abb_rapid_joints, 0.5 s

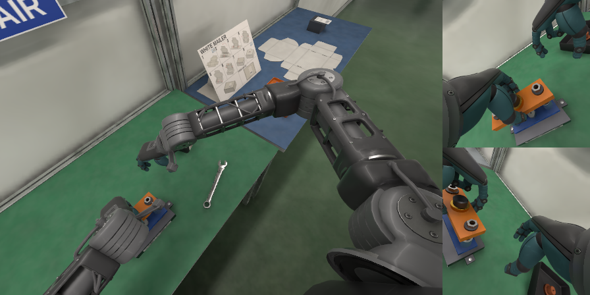R joints 80 54 -91 111 60 -52 36, 546 -149 146, 0 0 -100, 86 50 0, 65, tips 15 7 125, 24 87 126, 6 87 125, -10 40 66. L joints 68 26 -83 113 33 -91 85, 488 0 137, 1 -2 -100, -100 -3 -1, 44, tips 16 -15 125, 24 -73 126, 7 -74 125, -10 -43 56. Torso joints 400. Base. Camera 204 -55 701, 35 -43 -83, -78 -63 0
T_ROB_R: MoveAbsJ [79.8,54.1,-90.9,111.3,59.9,-51.8,36.0], vmax, fine, tool0;
T_ROB_R: g_MoveTo 64.7;
T_ROB_R: Set_thumb [14.9,6.9,124.6];
T_ROB_R: Set_index [23.7,86.6,125.8];
T_ROB_R: Set_middle [6.3,86.6,125.5];
T_ROB_R: Set_ring [-10.0,40.1,65.5];
T_ROB_L: MoveAbsJ [68.0,26.1,-83.4,113.5,33.1,-90.9,85.5], vmax, fine, tool0;
T_ROB_L: g_MoveTo 43.9;
T_ROB_L: Set_thumb [15.6,-14.6,124.6];
T_ROB_L: Set_index [23.9,-73.4,125.9];
T_ROB_L: Set_middle [6.8,-73.6,125.3];
T_ROB_L: Set_ring [-10.0,-43.2,56.0];
Set_torso [399.6];
Set_base [0.0,0.0,0.0];

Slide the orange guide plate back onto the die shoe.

T_ROB_R: MoveAbsJ [79.8,54.0,-90.9,111.2,59.9,-51.8,35.9], vmax, fine, tool0;
T_ROB_R: g_MoveTo 64.9;
T_ROB_R: Set_thumb [14.6,6.7,124.7];
T_ROB_R: Set_index [23.7,86.4,125.8];
T_ROB_R: Set_middle [6.3,86.9,125.4];
T_ROB_R: Set_ring [-10.0,39.9,65.8];
T_ROB_L: MoveAbsJ [66.5,26.4,-84.4,112.7,31.3,-88.8,85.1], vmax, fine, tool0;
T_ROB_L: g_MoveTo 29.4;
T_ROB_L: Set_thumb [18.3,-48.7,115.5];
T_ROB_L: Set_index [22.8,-57.2,122.3];
T_ROB_L: Set_middle [5.9,-56.5,118.5];
T_ROB_L: Set_ring [-10.0,-43.3,56.0];
Set_base [0.0,0.1,0.0];
